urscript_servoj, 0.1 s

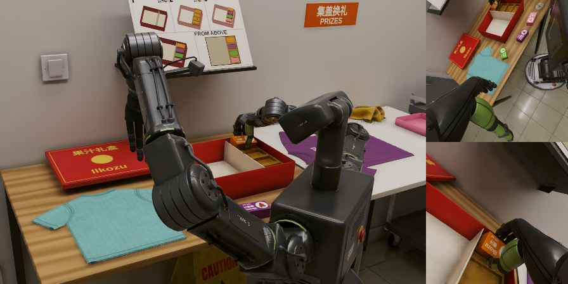R joints 94 85 -71 124 53 -88 62, 448 -436 94, 24 -17 -95, 83 -47 30, 43, tips 15 17 124, 21 74 126, 4 74 125, -13 73 121, -28 71 109. L joints 160 47 -111 79 137 -116 -14, 304 290 325, -24 33 -91, -52 75 41, 96, tips 15 12 123, 21 -106 124, 4 -106 125, -13 -107 122, -28 -104 102. Torso joints 242. Base. Camera -246 1032 731, 45 -81 -37, -87 -50 4
servoj([1.6472, 1.4805, -1.2374, 2.1614, 0.9255, -1.5330, 1.0858]) # right
rq_move(141) # right
set_thumb([0.015, 0.017, 0.124]) # right
set_index([0.021, 0.074, 0.126]) # right
set_middle([0.004, 0.074, 0.125]) # right
set_ring([-0.013, 0.073, 0.121]) # right
set_little([-0.028, 0.071, 0.109]) # right
servoj([2.7869, 0.8224, -1.9444, 1.3838, 2.3970, -2.0259, -0.2528]) # left
rq_move(0) # left
set_thumb([0.015, 0.012, 0.123]) # left
set_index([0.021, -0.106, 0.124]) # left
set_middle([0.004, -0.106, 0.125]) # left
set_ring([-0.013, -0.107, 0.122]) # left
set_little([-0.028, -0.104, 0.102]) # left
set_torso([0.242])
set_base([0.000, 0.000, 0.0000])

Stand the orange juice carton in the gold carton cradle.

servoj([1.6432, 1.4804, -1.2400, 2.1638, 0.9218, -1.5308, 1.0903]) # right
rq_move(181) # right
set_thumb([0.015, 0.025, 0.123]) # right
set_index([0.021, 0.070, 0.125]) # right
set_middle([0.004, 0.072, 0.125]) # right
set_ring([-0.013, 0.072, 0.121]) # right
